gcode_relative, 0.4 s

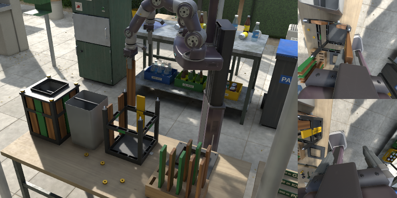R 301 -285 617, 0 0 -100, 0 -100 0, 94. L 424 26 550, 0 0 -100, -45 -89 0, 20. Base. Camera 347 1718 1323, -2 -86 -51, -100 1 2

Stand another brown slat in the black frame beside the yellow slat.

T2 G91 G1 X-0.9 Y-0.2 Z-14.0 A0.0 B0.0 C0.0 S0.3
